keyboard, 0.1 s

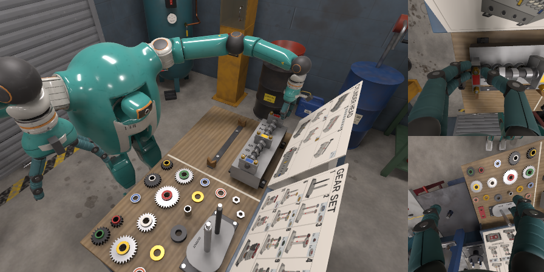R -291 424 315, 0 100 0, 69 0 72, 126, tips 0 -75 146, 12 74 147, -12 74 147. L 368 649 810, -1 100 -1, -59 -1 -80, 17, tips 0 17 145, 12 -16 147, -12 -17 147. Base. Camera 1629, 1 70 72, 100 -1 0

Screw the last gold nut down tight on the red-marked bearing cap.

L> w1 q12 x1
